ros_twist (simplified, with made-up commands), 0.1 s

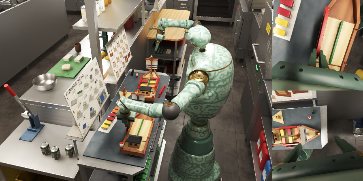R 428 -400 1178, 25 4 -97, 18 -98 0, 110. L 444 412 998, 0 -21 -98, -100 -1 0, 9. Base. Camera 67 1542 2081, 22 -79 -57, -97 -26 -2

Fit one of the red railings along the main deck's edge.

right_twist: {linear: {x: 0.000, y: 0.000, z: 0.000}, angular: {x: 0.00, y: 0.00, z: 0.00}}
right_gripper: {position: 0.110}
left_twist: {linear: {x: -0.003, y: -0.003, z: -0.028}, angular: {x: 0.00, y: 0.00, z: 0.00}}
left_gripper: {position: 0.000}
cmd_vel: {linear: {x: 0.000, y: 0.000}, angular: {z: 0.00}}
